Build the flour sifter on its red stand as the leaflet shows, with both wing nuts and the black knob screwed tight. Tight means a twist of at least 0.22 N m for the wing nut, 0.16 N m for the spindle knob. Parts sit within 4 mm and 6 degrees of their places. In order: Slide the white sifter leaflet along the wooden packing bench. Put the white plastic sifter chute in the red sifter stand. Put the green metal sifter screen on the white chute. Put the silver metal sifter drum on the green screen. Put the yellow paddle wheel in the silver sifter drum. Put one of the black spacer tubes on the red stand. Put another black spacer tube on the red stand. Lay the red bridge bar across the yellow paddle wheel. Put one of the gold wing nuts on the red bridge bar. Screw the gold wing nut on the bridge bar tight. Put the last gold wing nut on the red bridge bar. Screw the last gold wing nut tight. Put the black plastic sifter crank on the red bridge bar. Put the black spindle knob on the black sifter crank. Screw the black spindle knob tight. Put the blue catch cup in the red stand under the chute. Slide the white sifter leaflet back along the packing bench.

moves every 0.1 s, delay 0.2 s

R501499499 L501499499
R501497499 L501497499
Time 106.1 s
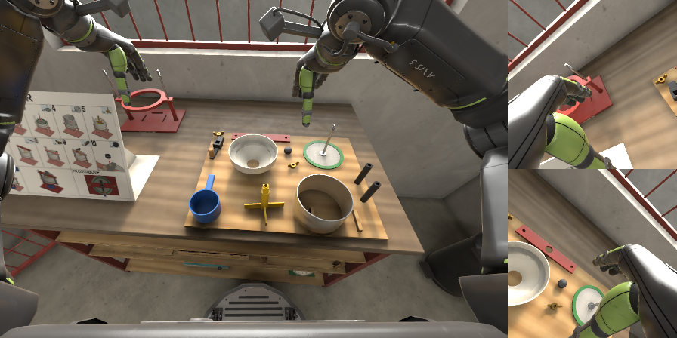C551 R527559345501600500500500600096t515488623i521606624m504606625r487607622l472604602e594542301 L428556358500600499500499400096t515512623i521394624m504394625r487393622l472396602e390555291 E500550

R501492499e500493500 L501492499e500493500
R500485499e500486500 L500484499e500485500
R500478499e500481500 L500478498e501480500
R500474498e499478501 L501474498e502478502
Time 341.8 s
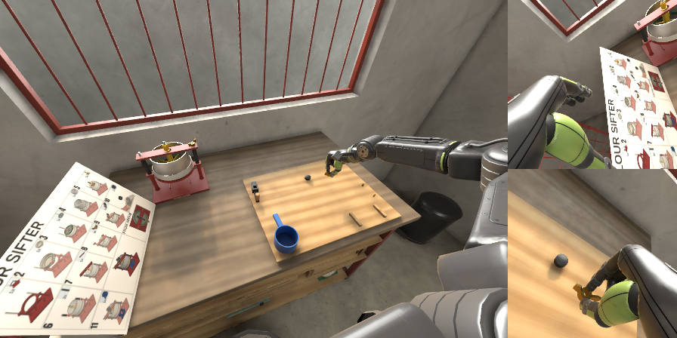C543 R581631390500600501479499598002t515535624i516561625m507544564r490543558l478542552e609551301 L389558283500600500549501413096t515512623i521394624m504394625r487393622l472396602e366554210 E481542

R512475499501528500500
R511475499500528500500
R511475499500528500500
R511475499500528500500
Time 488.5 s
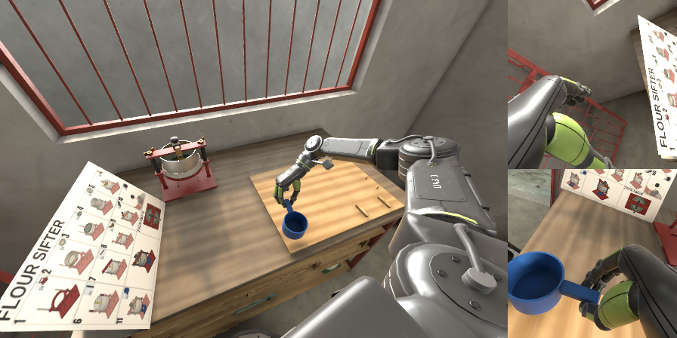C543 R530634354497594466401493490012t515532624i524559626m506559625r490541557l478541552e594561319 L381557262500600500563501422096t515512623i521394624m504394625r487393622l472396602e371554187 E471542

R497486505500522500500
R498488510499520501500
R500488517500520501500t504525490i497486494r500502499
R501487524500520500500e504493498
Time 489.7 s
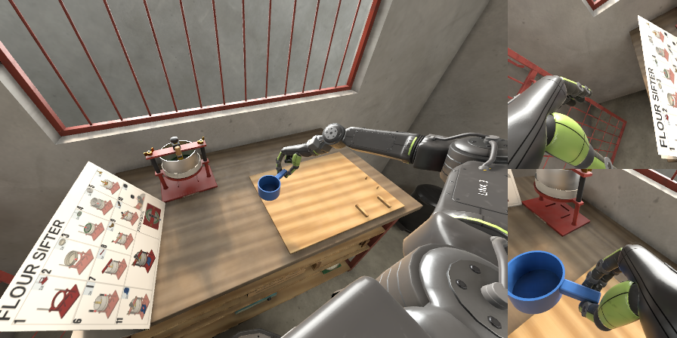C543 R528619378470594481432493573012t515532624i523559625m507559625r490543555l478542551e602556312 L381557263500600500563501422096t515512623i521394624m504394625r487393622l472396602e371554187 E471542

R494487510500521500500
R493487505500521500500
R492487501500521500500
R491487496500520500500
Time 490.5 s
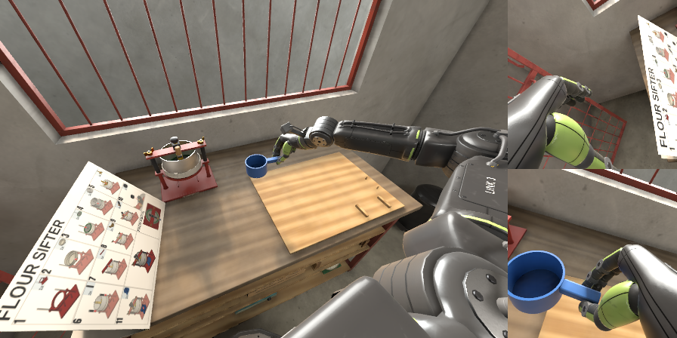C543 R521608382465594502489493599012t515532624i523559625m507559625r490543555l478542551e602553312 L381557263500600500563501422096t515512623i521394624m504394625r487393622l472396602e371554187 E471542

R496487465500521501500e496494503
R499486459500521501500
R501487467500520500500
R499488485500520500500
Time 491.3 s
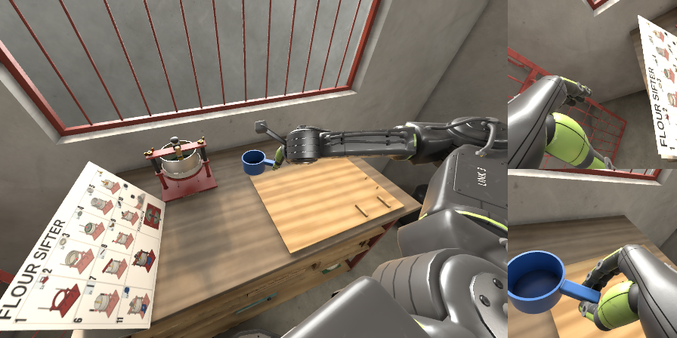C543 R518598365472593524548492587012t515532624i523559625m507559625r490543555l478542551e593548321 L381557263500600500563501422096t515512623i521394624m504394625r487393622l472396602e371554187 E471542

R496487502500520500500e471487516
R497487502500520500500e471488514
R496487502500520500500
R496488502500520500500
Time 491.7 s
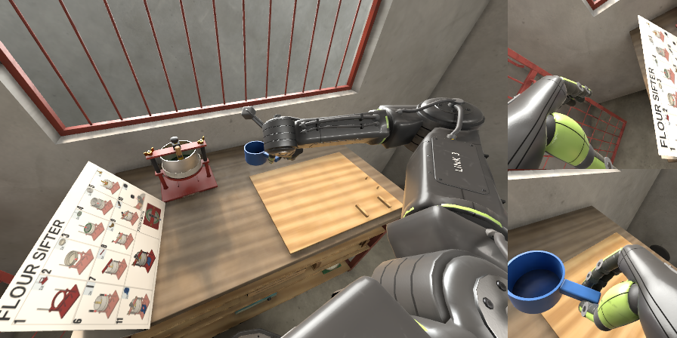C543 R516593366481593531572492568012t515532624i523559625m507559625r490543555l478542551e581543327 L381557263500600500563501422096t515512623i521394624m504394625r487393622l472396602e371554187 E471542

R496488502500520500500e470487509
R496488503500520500500e471477505
R496488502500518500500e472477503
R498491501500514500500e478482501
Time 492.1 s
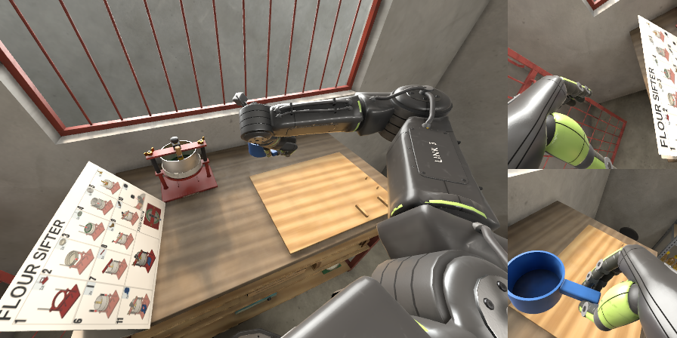C543 R515588368491593535590493544012t515532624i523559625m507559625r490543555l478542551e569536331 L381557263500600500563501422096t515512623i521394624m504394625r487393622l472396602e371554187 E471542

R500494501500509500500e486488500
R501497500e494493499
Re498498500
R502499499501500500500
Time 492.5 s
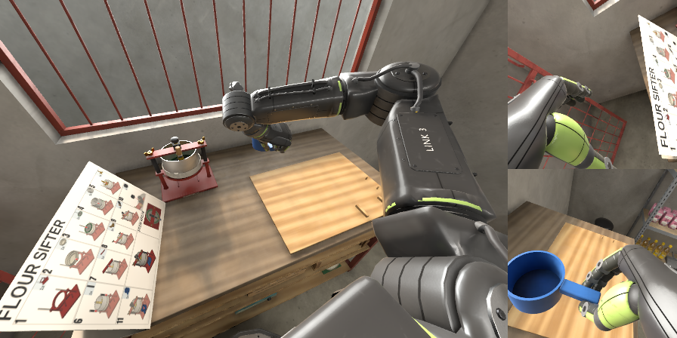C543 R514585369497593536596493527012t515532624i523559625m507559625r490543555l478542551e564531331 L381557262500600500563501422096t515512623i521394624m504394625r487393622l472396602e372554187 E471542

hold
hold
B501503501
B502511504
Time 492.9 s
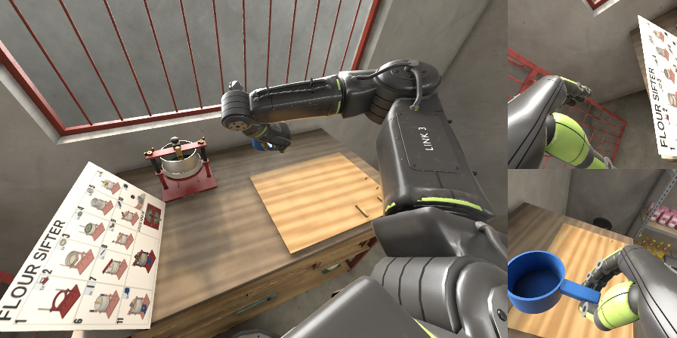C543 R514585368497593536596492526012t515532624i523559625m507559625r490543555l478542551e563531331 L381557262500600500563501422096t515512623i521394624m504394625r487393622l472396602e371554186 E471542

B504523508
R496498498 B506535513
B507545516
B508551518
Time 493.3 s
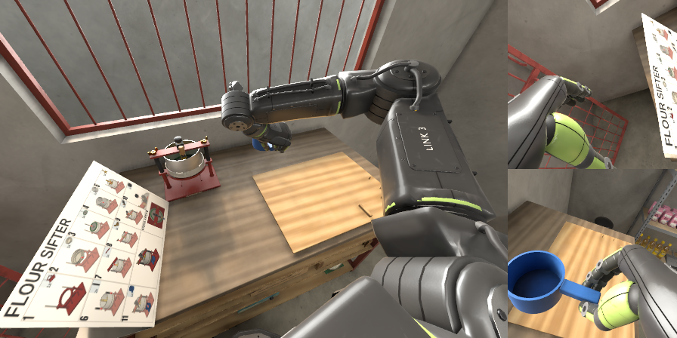C543 R513585368497593536596493526012t515532624i523559625m507559625r490543555l478542551e561531330 L380557262499600500563501422096t515512623i521394624m504394625r487393622l472396602e369554186 E471542

B509555519
B509556520
B508553520
B508547518
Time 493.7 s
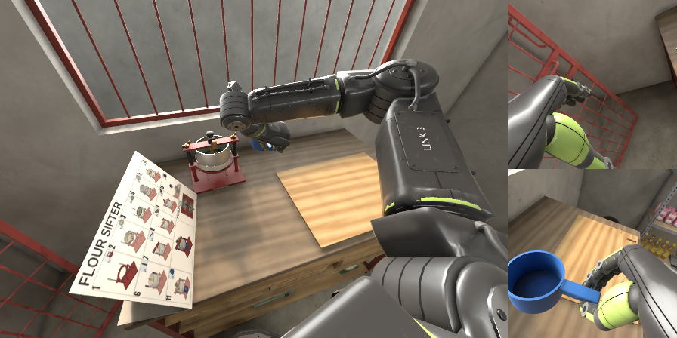C543 R514585369497593536596492526012t515532624i523559625m507559625r490543555l478542551e559531331 L381558262500600500563500423096t515512623i521394624m504394625r487393622l472396602e369554185 E471542

B507540515
B505530510
B503517506
hold
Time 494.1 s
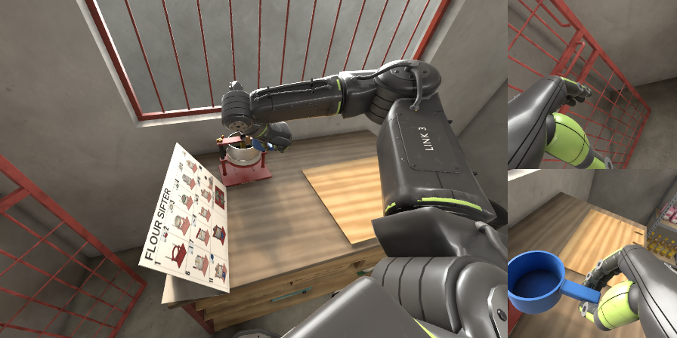C543 R514585369498593537596492526012t515532624i523559625m507559625r490543555l478542551e563531331 L381558263500600501563500422096t515512623i521394624m504394625r487393622l472396602e372554187 E471542

Rt504524491i498485494m499490496
hold
hold
hold
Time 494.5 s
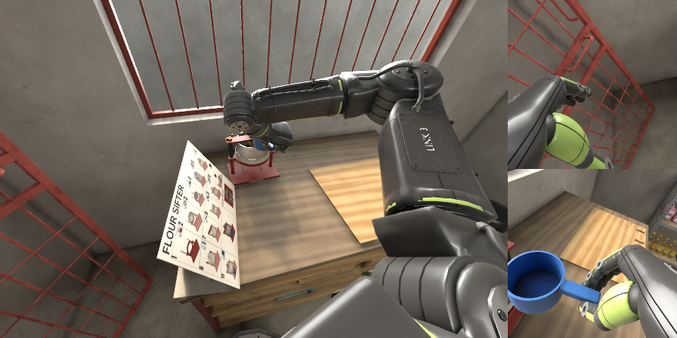C543 R515585369497593536596493526012t515532624i523559625m507559625r490543555l478542551e564531331 L382557263499600500563501422096t515512623i521394624m504394625r487393622l472396602e371554187 E471542

hold
hold
hold
hold
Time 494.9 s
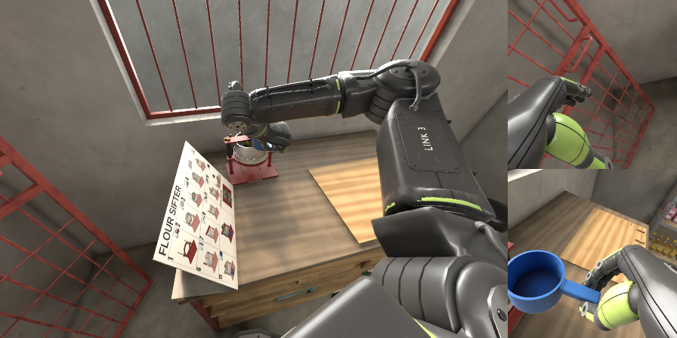C543 R514585369497593536596492526012t515532624i523559625m506559625r490543555l478542551e563531331 L381558262500600500563500422096t515512623i521394624m504394625r487393622l472396602e372554187 E471542

hold
R501510498e498498500
R501523497e495500501
R501534496e493508504
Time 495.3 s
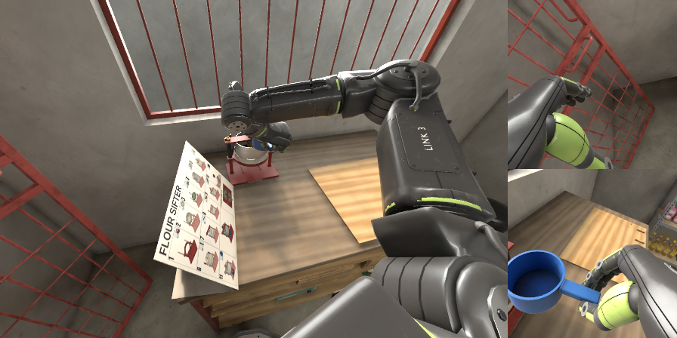C543 R514585369497593536596493526012t515532624i523559625m506559625r490543555l478542551e562531331 L381557262500600500563501422096t515512623i521394624m504394625r487393622l472396602e371554186 E471542

R501542497e493518507
R501545498
R501544499500500501500
R501543499
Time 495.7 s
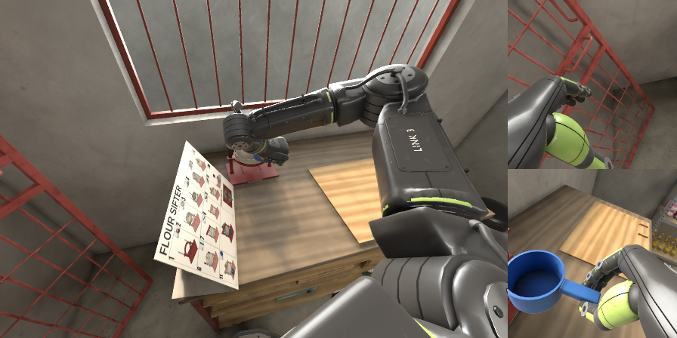C543 R514602368498593536596492526012t515532624i523559625m506559625r490543555l478542551e560537334 L381558263500600500563501422096t515512623i521394624m504394625r487393622l472396602e372554187 E471542

R501543499
R501543499
R500542499
R500543499500500501500
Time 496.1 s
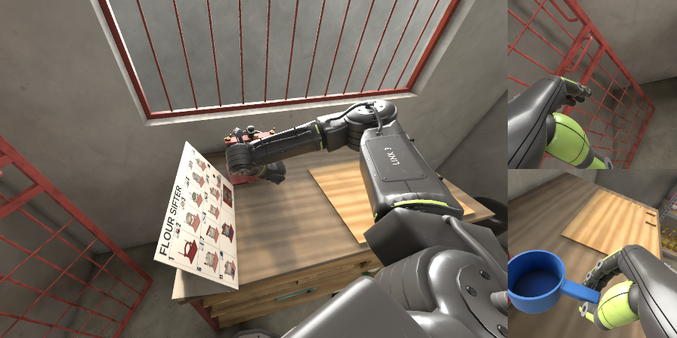C543 R514621367498593536596492526012t515532624i523559625m506559625r490543555l478542551e560556336 L381558262500600500563501422096t515512623i521394624m504394625r487393622l472396602e371554186 E471542

R500541499
R501534499
R501524499
R501512499
